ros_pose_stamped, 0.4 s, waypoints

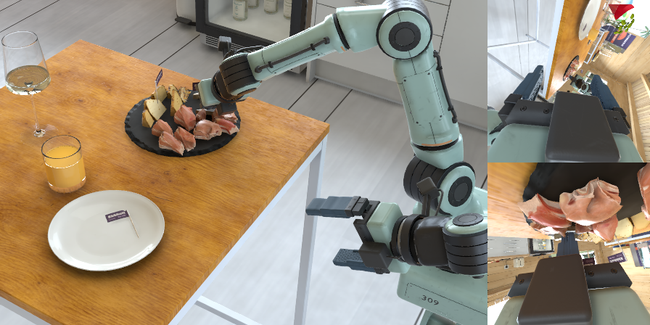R -18 -670 37, -42 -56 -71, 79 -61 2, 0. L 306 -249 137, -10 -89 -45, 12 -46 88, 94. Camera 1014 -2 864, -68 -38 -63, -51 86 2
right_pose: {position: {x: -0.0179, y: -0.6697, z: 0.0373}, orientation: {x: 0.833, y: 0.403, z: -0.336, w: 0.176}}
right_gripper: {position: 0.0005}
left_pose: {position: {x: 0.3065, y: -0.2494, z: 0.1367}, orientation: {x: 0.852, y: 0.025, z: -0.075, w: 0.518}}
left_gripper: {position: 0.0940}

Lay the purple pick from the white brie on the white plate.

right_pose: {position: {x: -0.0166, y: -0.6715, z: 0.0409}, orientation: {x: 0.829, y: 0.419, z: -0.345, w: 0.137}}
left_pose: {position: {x: 0.3066, y: -0.2502, z: 0.1367}, orientation: {x: 0.852, y: 0.025, z: -0.074, w: 0.518}}
